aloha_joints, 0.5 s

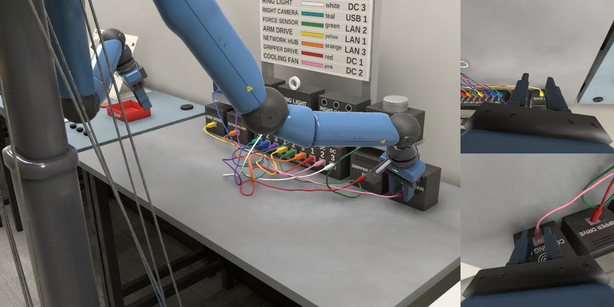R joints 28 24 58 24 -67 -32, 609 -406 49, 42 20 -88, 0 98 22, 28. L joints 43 -8 124 18 -105 -53, 366 389 175, 33 -9 -94, 28 96 0, 34. Torso joints 797. Base. Camera -463 -1058 654, 58 72 -38, 76 -64 -5
[0.742, -0.139, 2.172, 0.307, -1.831, -0.921, 0.36, 0.495, 0.427, 1.008, 0.423, -1.166, -0.562, 0.30, 0.797, 0.000, 0.000, 0.000]

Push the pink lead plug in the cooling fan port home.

[0.742, -0.139, 2.172, 0.307, -1.831, -0.921, 0.36, 0.495, 0.429, 1.005, 0.423, -1.164, -0.562, 0.00, 0.797, 0.000, 0.000, 0.000]
